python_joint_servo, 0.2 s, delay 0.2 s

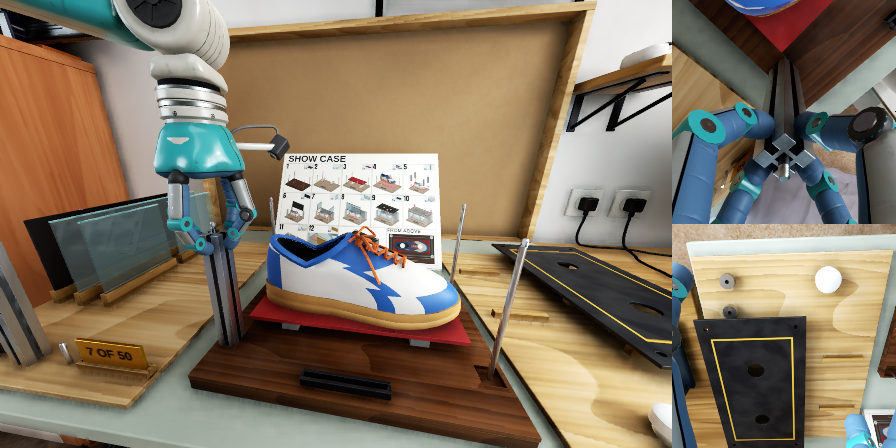R joints 97 91 -76 124 111 -90 7, 362 -333 263, 1 -1 -100, 68 73 0, 126, tips 0 -71 123, 96 0 108, 0 71 123, -96 0 109. L joints 98 65 -90 122 -80 75 -13, 385 209 166, 0 0 -100, 4 -100 0, 21, tips 0 17 121, 17 0 122, 0 -17 121, -17 0 122. Torso joints 387. Base. Head 12 17. Camera 169 19 264, 94 19 -30, 20 -98 0
right.servo_j([1.688, 1.589, -1.331, 2.168, 1.933, -1.571, 0.120])
right.gripper.move(0.126)
right.move_thumb(0.000, -0.071, 0.123)
right.move_index(0.096, 0.000, 0.108)
right.move_middle(0.000, 0.071, 0.123)
right.move_ring(-0.096, 0.000, 0.109)
left.servo_j([1.711, 1.142, -1.564, 2.133, -1.394, 1.315, -0.234])
left.gripper.move(0.021)
left.move_thumb(0.000, 0.017, 0.121)
left.move_index(0.017, 0.000, 0.122)
left.move_middle(0.000, -0.017, 0.121)
left.move_ring(-0.017, 0.000, 0.122)
torso.move(0.387)
base.move(0.000, 0.000, 0.000)
head.move(0.202, 0.300)

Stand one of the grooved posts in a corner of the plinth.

right.move_index(0.096, 0.000, 0.109)
right.move_ring(-0.095, 0.000, 0.109)
left.servo_j([1.709, 1.141, -1.566, 2.133, -1.396, 1.313, -0.233])
left.gripper.move(0.029)
left.move_thumb(0.000, 0.022, 0.121)
left.move_index(0.022, 0.000, 0.121)
left.move_middle(0.000, -0.022, 0.121)
left.move_ring(-0.022, 0.000, 0.121)
head.move(0.204, 0.301)
